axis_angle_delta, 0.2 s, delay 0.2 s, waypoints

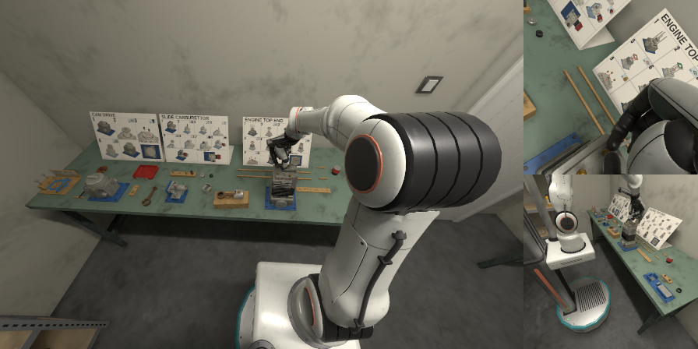R 582 112 1033, -20 -9 -97, 87 43 -22, 0, tips 21 55 155, 26 77 156, 9 62 93, -14 58 83, -30 58 75. Base. Head 3 49. Camera 20 161 1632, 65 3 -76, 5 -100 0

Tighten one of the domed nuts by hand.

position: -0.4 0.0 -0.2; rotation: -0.02 0.00 -1.00 25.7; thumb: 0.6 1.8 -1.1; index: 0.4 -1.8 -1.1; middle: 0.0 0.0 -0.3; ring: 0.0 0.2 -0.3; little: 0.0 0.1 -0.2
base: 0.0 0.0 0.0
head: 1.0 0.1
